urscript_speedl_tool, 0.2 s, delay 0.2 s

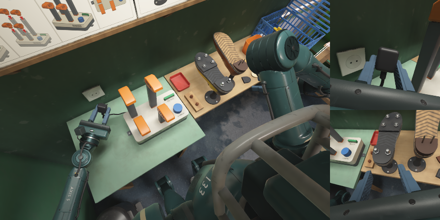R 395 539 379, -61 65 46, 61 1 80, 52. L -252 607 287, 17 6 98, 97 17 -18, 35. Base. Camera 797, 1 90 43, 100 -2 0

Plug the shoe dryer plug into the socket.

speedl(in_tool([0.000, 0.000, 0.000, 0.00, 0.00, 0.00]), a=5) # right
rq_move(135) # right
speedl(in_tool([-0.115, -0.041, 0.057, 1.07, 0.32, -0.12]), a=5) # left
rq_move(195) # left
set_base([0.000, 0.000, 0.00])
